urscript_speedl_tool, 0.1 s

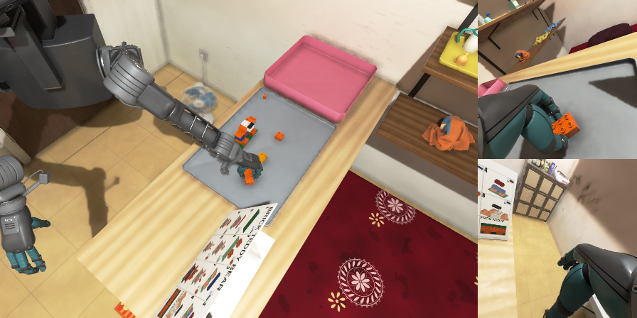R -470 770 220, 0 100 0, 21 0 -98, 96, tips 15 -12 123, 21 106 124, 4 106 125, -13 107 122. L 92 974 565, 0 100 1, -99 0 -10, 25, tips 15 -27 124, 22 -67 125, 5 -67 125, -10 -40 61. Base. Camera 1781, 5 83 55, 100 -5 0

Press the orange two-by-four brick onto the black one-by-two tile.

speedl(in_tool([0.000, 0.000, 0.000, 0.00, 0.00, 0.00]), a=5) # right
rq_move(0) # right
set_thumb([0.000, 0.000, 0.000]) # right
set_index([0.000, 0.000, 0.000]) # right
set_middle([0.000, 0.000, 0.000]) # right
set_ring([0.000, 0.000, 0.000]) # right
speedl(in_tool([0.000, 0.000, 0.000, 0.00, 0.00, 0.00]), a=5) # left
rq_move(228) # left
set_thumb([-0.007, 0.017, 0.012]) # left
set_index([0.008, -0.010, 0.010]) # left
set_middle([0.008, -0.012, 0.010]) # left
set_ring([0.000, 0.000, 0.000]) # left
set_base([0.000, 0.000, 0.00])
